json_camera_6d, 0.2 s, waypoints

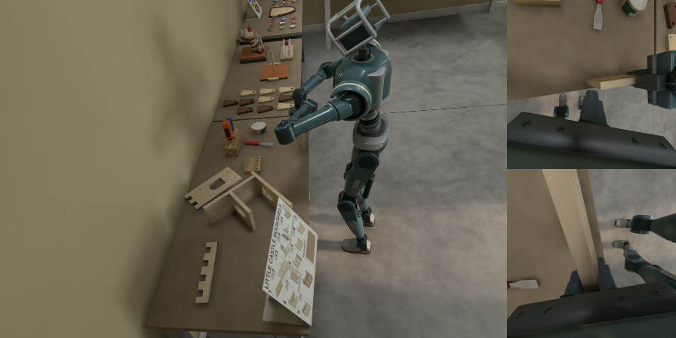R 294 -266 2106, 17 71 68, 98 -5 -20, 23. L 270 -216 1924, -5 45 89, 37 -82 44, 0. Base. Camera 1386, -17 -71 -68
{"right": {"position": [0.294, -0.266, 2.106], "rotation": [0.104, -0.702, 0.705, 0.979, -0.053, -0.196], "gripper": 0.023}, "left": {"position": [0.270, -0.216, 1.924], "rotation": [-0.927, -0.352, 0.132, 0.373, -0.819, 0.435], "gripper": 0.000}, "base": [0.000, 0.000, 0.000]}

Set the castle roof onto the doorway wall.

{"right": {"position": [0.294, -0.266, 2.106], "rotation": [0.104, -0.702, 0.705, 0.979, -0.052, -0.196], "gripper": 0.001}, "left": {"position": [0.270, -0.216, 1.924], "rotation": [-0.927, -0.352, 0.132, 0.373, -0.819, 0.435], "gripper": 0.000}, "base": [0.000, 0.000, 0.000]}
